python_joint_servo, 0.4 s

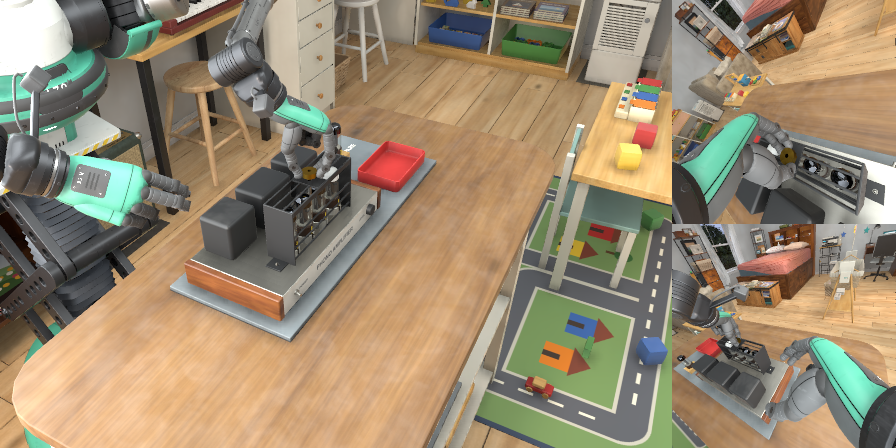R joints 61 60 -43 114 -85 56 -139, 489 -94 262, -21 68 -71, 96 30 0, 69, tips 15 5 124, 24 89 126, 6 89 125, -10 40 66, -22 39 59. L joints 115 35 -108 98 71 -96 115, 552 169 190, 0 -1 -100, -59 -81 1, 19, tips 14 -28 124, 24 -62 125, 6 -61 125, -10 -41 58, -21 -40 53. Torso joints 243. Base. Camera 1110 -513 738, -47 64 -60, 81 59 0
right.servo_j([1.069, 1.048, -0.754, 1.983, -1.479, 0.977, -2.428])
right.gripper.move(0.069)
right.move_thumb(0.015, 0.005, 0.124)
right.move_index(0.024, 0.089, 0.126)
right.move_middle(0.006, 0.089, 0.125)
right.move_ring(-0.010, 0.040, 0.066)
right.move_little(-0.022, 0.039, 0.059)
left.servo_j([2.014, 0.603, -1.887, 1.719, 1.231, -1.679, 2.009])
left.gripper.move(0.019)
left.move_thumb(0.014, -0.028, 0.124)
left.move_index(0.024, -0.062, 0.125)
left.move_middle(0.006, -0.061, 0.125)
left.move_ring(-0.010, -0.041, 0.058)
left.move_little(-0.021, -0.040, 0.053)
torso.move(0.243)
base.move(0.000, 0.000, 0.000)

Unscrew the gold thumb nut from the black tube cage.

right.servo_j([1.088, 1.052, -0.758, 1.986, -1.473, 0.981, -2.420])
right.move_thumb(0.015, 0.004, 0.124)
right.move_ring(-0.010, 0.040, 0.067)
right.move_little(-0.021, 0.039, 0.059)
left.servo_j([2.063, 0.274, -2.073, 1.206, 1.756, -1.925, 2.638])
left.gripper.move(0.004)
left.move_thumb(0.016, -0.039, 0.122)
left.move_index(0.023, -0.057, 0.123)
left.move_middle(0.006, -0.055, 0.123)
left.move_ring(-0.010, -0.042, 0.056)
left.move_little(-0.021, -0.041, 0.051)
torso.move(0.238)
